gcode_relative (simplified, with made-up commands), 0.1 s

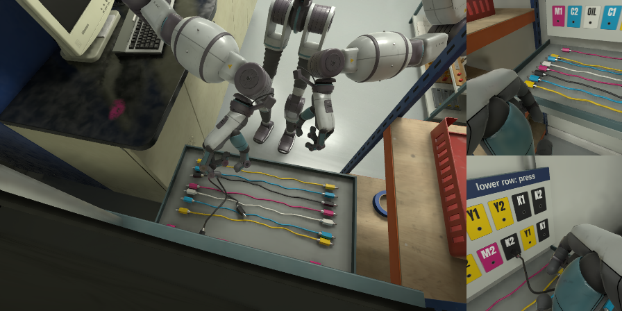R 752 103 954, 47 41 -78, 73 -68 8, 18, tips 24 34 133, 25 90 135, 8 54 94. L 495 239 844, 38 -25 -89, -57 -82 -1, 17, tips 24 -32 133, 25 -84 135, 9 -55 93. Base. Camera 947 270 1539, -38 -28 -88, -48 88 -7

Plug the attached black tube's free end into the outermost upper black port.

T1 G91 G1 X-2.2 Y15.7 Z-7.8 A1.0 B-0.3 C0.2 S13.5
T1 M100 (thumb) -0.1 3.1 -0.7
